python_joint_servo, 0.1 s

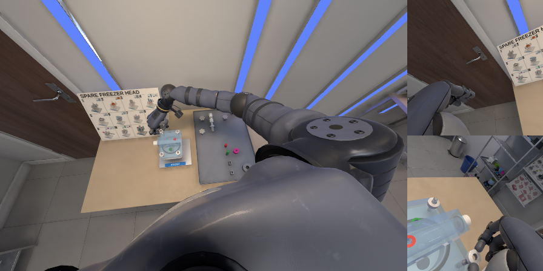R joints 51 19 -67 70 87 -64 -62, 519 -3 172, -1 2 -100, -14 99 3, 8, tips 17 31 107, 18 63 107, 6 44 66, -10 42 59, -21 41 54. L joints 15 70 29 118 76 -103 18, 415 449 536, 0 0 -100, -100 0 0, 96, tips 15 12 123, 21 -106 124, 4 -106 125, -13 -107 122, -28 -104 102. Torso joints 899. Base. Head -29 62. Camera 106 -30 791, 41 -22 -89, -48 -88 0
right.servo_j([0.887, 0.333, -1.163, 1.222, 1.515, -1.116, -1.088])
right.gripper.move(0.008)
right.move_thumb(0.017, 0.031, 0.107)
right.move_index(0.018, 0.063, 0.107)
right.move_middle(0.006, 0.044, 0.066)
right.move_ring(-0.010, 0.042, 0.059)
right.move_little(-0.021, 0.041, 0.054)
left.servo_j([0.257, 1.217, 0.499, 2.065, 1.318, -1.798, 0.311])
left.gripper.move(0.096)
left.move_thumb(0.015, 0.012, 0.123)
left.move_index(0.021, -0.106, 0.124)
left.move_middle(0.004, -0.106, 0.125)
left.move_ring(-0.013, -0.107, 0.122)
left.move_little(-0.028, -0.104, 0.102)
torso.move(0.899)
base.move(0.000, 0.000, 0.000)
head.move(-0.503, 1.089)

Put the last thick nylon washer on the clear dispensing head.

right.servo_j([0.883, 0.335, -1.163, 1.223, 1.510, -1.110, -1.092])
right.gripper.move(0.005)
right.move_thumb(0.017, 0.032, 0.106)
right.move_index(0.018, 0.060, 0.106)
right.move_middle(0.006, 0.045, 0.066)
left.servo_j([0.258, 1.216, 0.499, 2.064, 1.318, -1.798, 0.311])
